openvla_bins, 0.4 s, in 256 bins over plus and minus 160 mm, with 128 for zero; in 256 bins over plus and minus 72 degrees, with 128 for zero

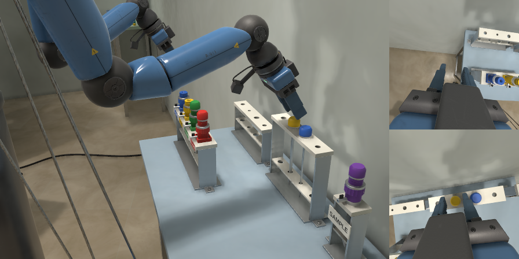R 240 -50 907, 54 70 47, 24 41 -88, 41. L -60 -237 1300, 55 72 43, 17 41 -90, 41. Base. Camera 584, -4 -90 -43

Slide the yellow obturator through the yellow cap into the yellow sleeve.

128 136 131 128 128 128 110 128 128 128 128 128 128 110 128 128 128
